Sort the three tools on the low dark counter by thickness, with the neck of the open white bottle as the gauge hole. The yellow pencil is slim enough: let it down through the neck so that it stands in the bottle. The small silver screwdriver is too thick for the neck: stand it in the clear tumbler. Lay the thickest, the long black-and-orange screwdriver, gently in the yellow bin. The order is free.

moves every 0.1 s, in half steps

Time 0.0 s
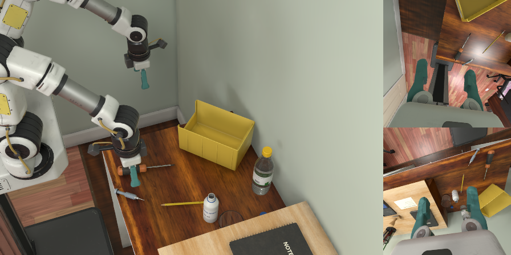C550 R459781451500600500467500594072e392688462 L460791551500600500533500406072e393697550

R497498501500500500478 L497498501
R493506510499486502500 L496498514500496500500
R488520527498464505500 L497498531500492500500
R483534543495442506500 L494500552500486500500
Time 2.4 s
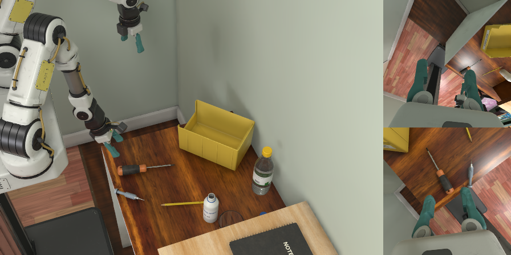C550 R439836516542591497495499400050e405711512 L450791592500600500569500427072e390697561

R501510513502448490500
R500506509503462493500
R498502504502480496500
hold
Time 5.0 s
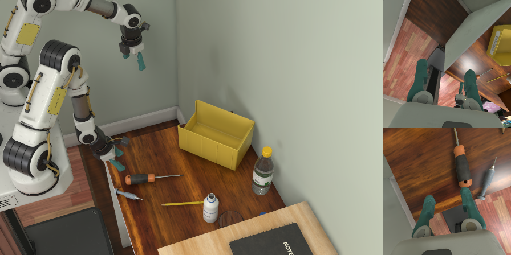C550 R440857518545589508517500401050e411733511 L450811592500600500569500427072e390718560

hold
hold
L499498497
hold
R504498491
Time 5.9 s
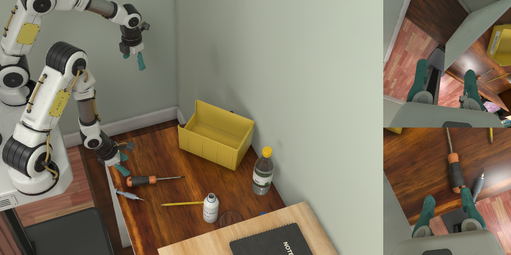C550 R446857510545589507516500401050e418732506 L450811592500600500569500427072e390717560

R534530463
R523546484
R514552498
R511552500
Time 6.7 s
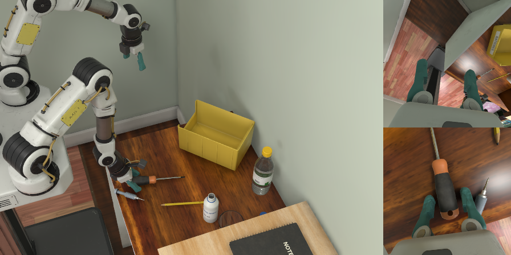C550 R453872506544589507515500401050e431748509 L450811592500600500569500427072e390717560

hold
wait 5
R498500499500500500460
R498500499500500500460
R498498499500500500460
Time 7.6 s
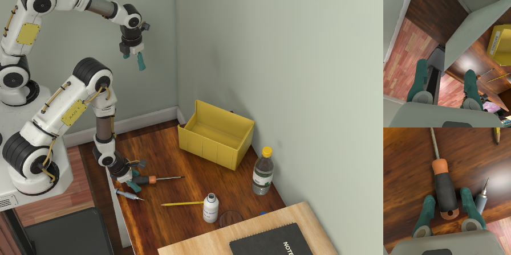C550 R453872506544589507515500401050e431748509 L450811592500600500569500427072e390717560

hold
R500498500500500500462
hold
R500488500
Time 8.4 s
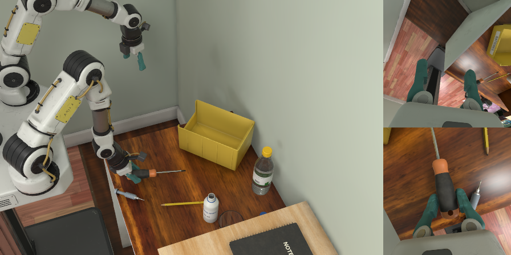C550 R454860507545589506514500401031e425735504 L450811592500600500569500427072e390717560

R538396533499510502500
R549408542499514502500
R557420554499516502500
R565430565501514503500e382534587
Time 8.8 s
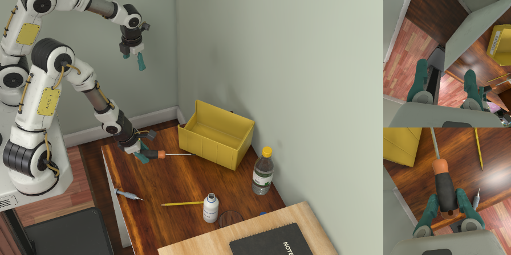C550 R463842514543590501505499400031e406725505 L450811592500600500569500427072e390717560

R575436578503512499500e408562586
R579446578501514498500e452572573
R582458577500514500500e491574558
R586468576500514500500
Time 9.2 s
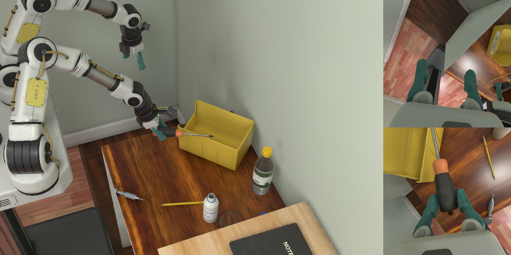C550 R479831530542591498496500400031e394738520 L450810592500600500569500427072e390717560

R589480575502516501500
R588490577502518501500
R586502576502520501500
R579516569502520501500
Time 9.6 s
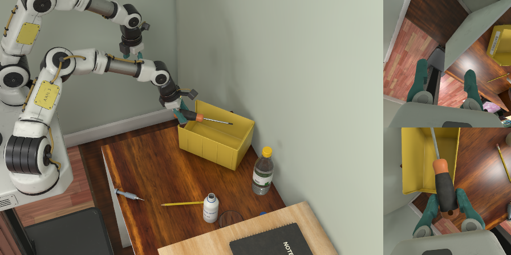C550 R496828546539592492483499401031e405756527 L450811592500600500569500427072e390717560

R561532550504520502500
R537536530504518502500
R517524512 L497498497
hold
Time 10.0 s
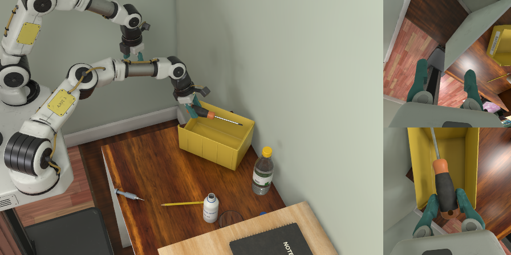C550 R505835554537592488472499404031e417769525 L450811592500600500569500427072e390717560

hold
hold
hold
hold
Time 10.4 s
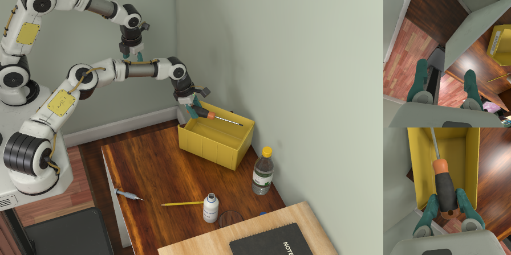C550 R505835554537592489472500404031e417769525 L450811592500600500569500427072e390717560

R500498496
R500498496
R500498496
hold
hold
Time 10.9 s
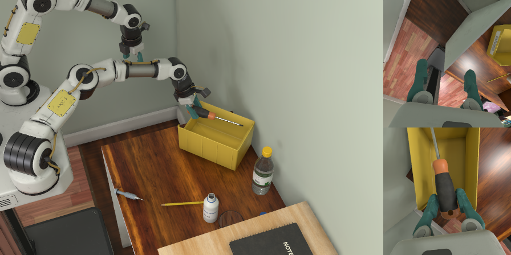C550 R505835554537592489472500404031e417769525 L450811592500600500569500427072e390717560

R500532496
R502568496
R502592495
R503594497
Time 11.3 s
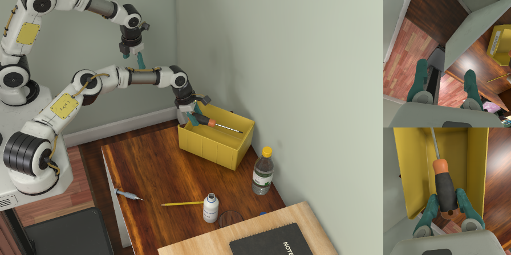C550 R506846554537592489472499404031e420775524 L450811592500600500569500427072e390717560

R503596497
R502594496
R502578496
R502558496
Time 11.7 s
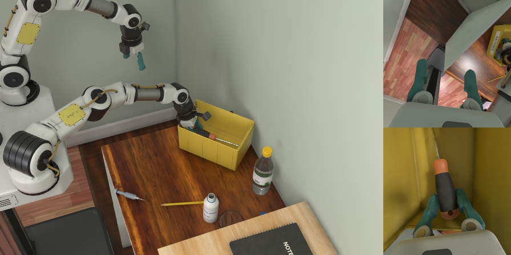C550 R507865553537592488472499404031e425789520 L450811592500600500569500427072e390717560

R501532498
hold
R496500498
hold
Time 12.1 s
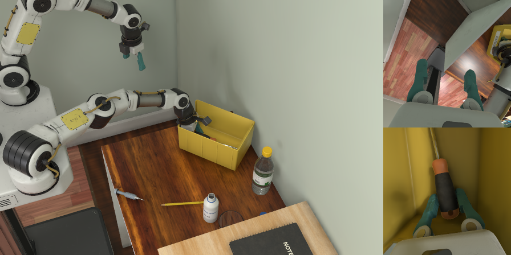C550 R507870553537592489472500404031e427793518 L450811592500600500569500427072e390717560

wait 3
R496496498
hold
hold
R497496497
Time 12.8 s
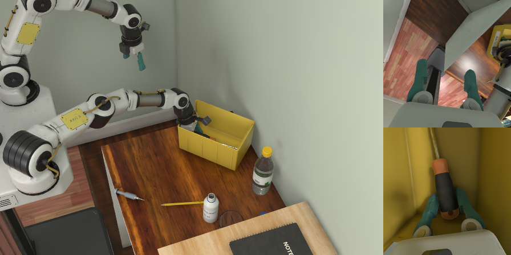C550 R507870554537592489472500404031e427792518 L450811592500600500569500427072e390717560

hold
hold
R499498497500500500519
hold
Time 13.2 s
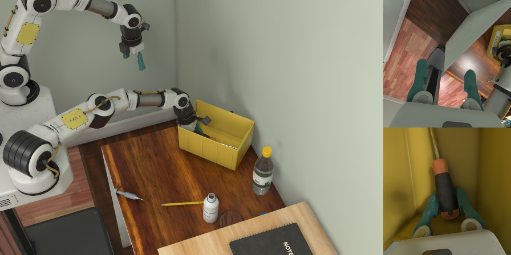C550 R507870554537592489472500404031e427792518 L450811592500600500569500427072e390717560

hold
R497496497
hold
hold
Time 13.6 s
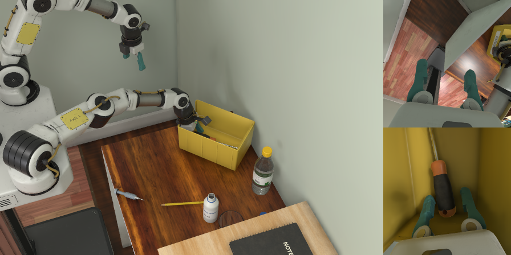C550 R507869554537592489472500404050e427792518 L450811592500600500569500427072e390717560

R496478498
R496442498
R494406499
R492388499
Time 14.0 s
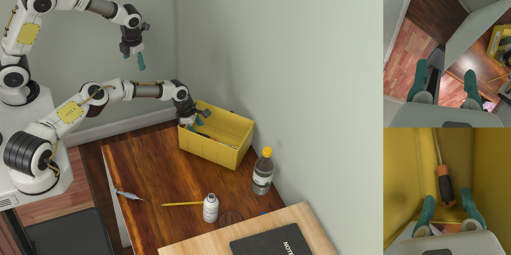C550 R506857554537592489472500404050e423784522 L450811592500600500569500427072e390717560

R492380499e474418519 Le503502499
R495378498
R489382506
R477394521501498503500
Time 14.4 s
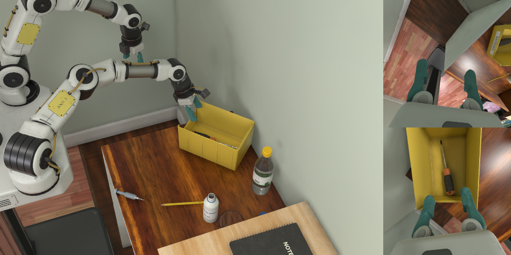C550 R504834555537592490472500404050e417769525 L450811592500600500569500427072e390717560

R478420499501494507500
R489460447502488514500
R502498400504484520500
R509520383504482520500
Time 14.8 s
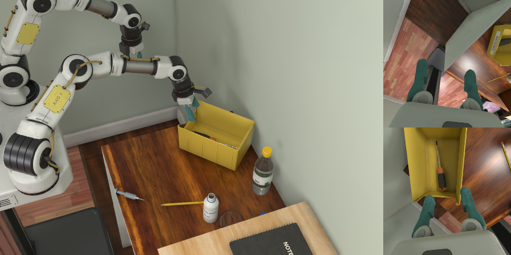C550 R503827544528596495481501402050e415758524 L450811592500600500569500427072e390717560

R512532382503484517500
R513538385501488516500
R514542388501488513500
R515544388501488513500
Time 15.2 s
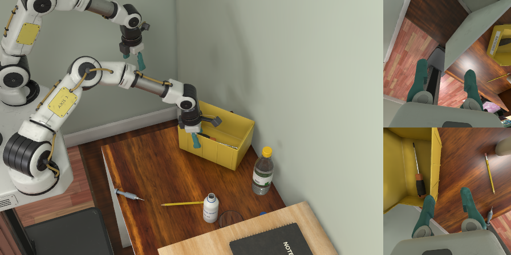C550 R506836521519598498491500400050e423753518 L450811592500600500569500427072e390717560

R516550393501488513500e561508457
R514554397501488513500
R515562399501488513500
R515566404500488515500
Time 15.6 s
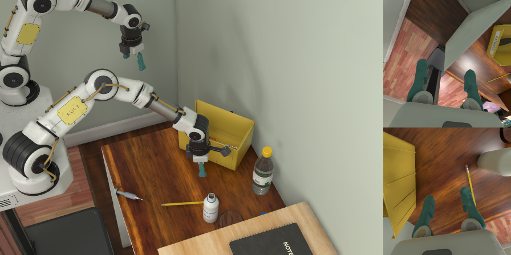C550 R510848500509600500499500400050e435756509 L450811592500600500569500427072e390717560

R515568419500488515500
R510562439501488513500
R506544463500490509500
R501520483
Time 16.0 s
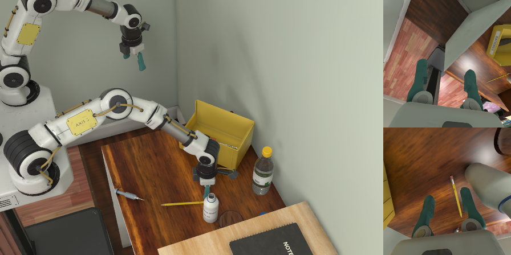C550 R512859489500600500507500400050e445766501 L450811592500600500569500427072e390717560

hold
hold
hold
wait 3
R499498502
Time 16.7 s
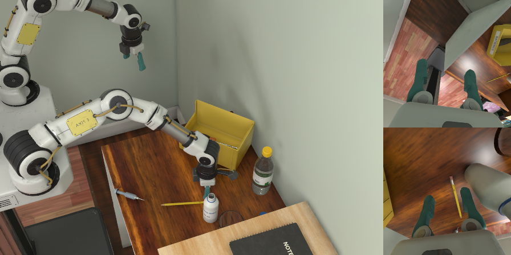C550 R512859489500600500507500400050e445767500 L450811592500600500569500427072e390717560

hold
hold
hold
R498518499
R496538498
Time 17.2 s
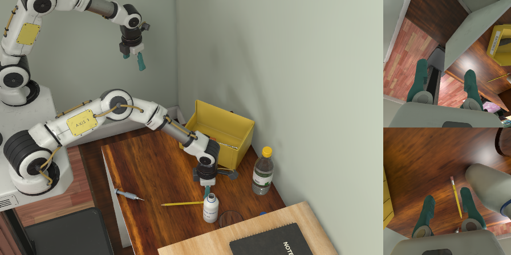C550 R512860490500600500507500400050e445768500 L450811592500600500569500427072e390717560

R496550498
R497550497
R498544499
R498534499
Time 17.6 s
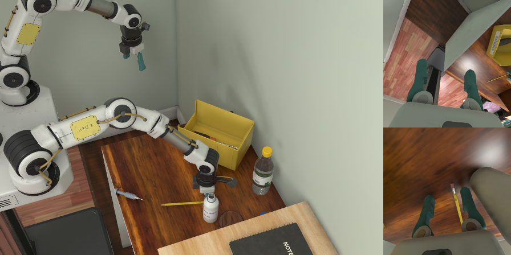C550 R512871489500600500507500400050e447775499 L450811592500600500569500427072e390717560

R498518499
hold
R498500499
hold
hold
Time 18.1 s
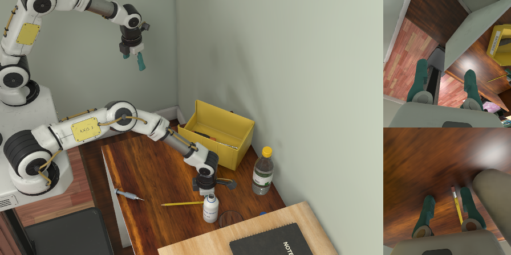C550 R512873489500600500507500400050e447777498 L450811592500600500569500427072e390717560

R498500499500500500490
R498500499500500500490
R498500499500500500490
hold
R497500497500500500490
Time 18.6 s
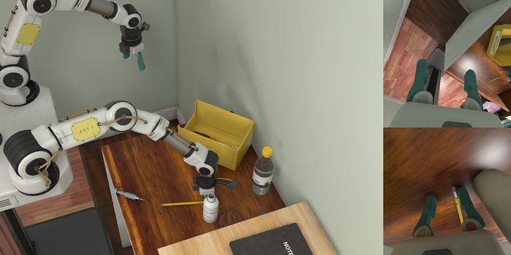C550 R512873490500600500507500400041e447777498 L450811592500600500569500427072e390717560

R497500497500500500490
R498500499500500500460
hold
R498500499
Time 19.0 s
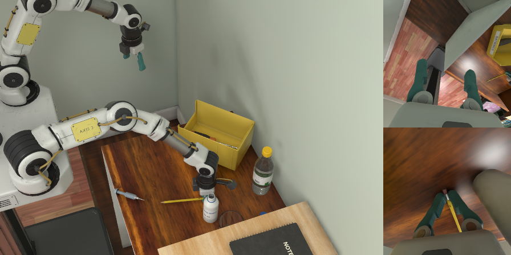C550 R512873489500600500507500400005e447777499 L450811592500600500569500427072e390717560

hold
hold
Re498510504
Re493518510
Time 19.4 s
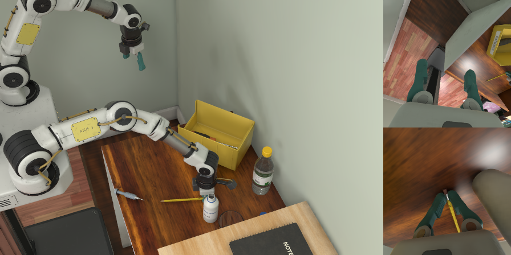C550 R512873489500600500507500400005e447777499 L450811592500600500569500427072e390718560

R497480503501502498500
R497450507501504492500
R498418510501512474500
R498398510499522453500
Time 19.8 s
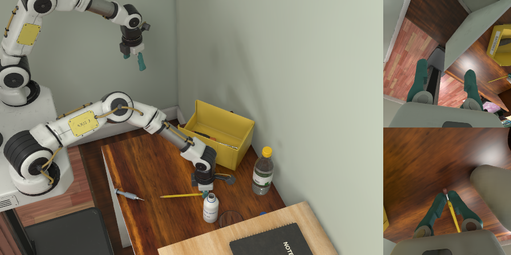C550 R512865490508600501503500400004e443770504 L450811592500600500569500427072e390717560

R498384505497530439500
R498376499494532436500e413400546
R500374489490534436500
R501372483485534436500
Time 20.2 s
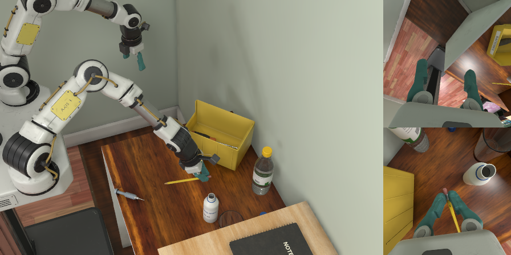C550 R512841491548587492482500402004e426749513 L450811592500600500569500427072e390717560

R501374474481534434500e413460533
R503374469479532435500e416488539
R505382460474534436500e427518544
R505390456469534438500e447534540
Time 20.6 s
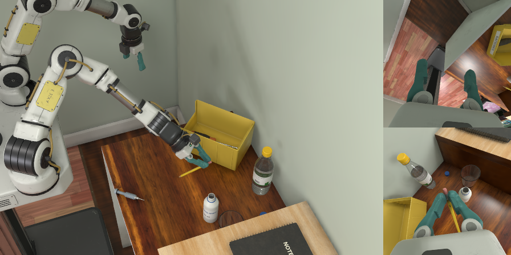C550 R512816485575557467460500408004e410744520 L450811592500600500569500427072e390717560

R510406454466534439500e471552535
R511424446464534440500e494568532
R511450448467530448500e515576524
R510472454469524457500e527576517
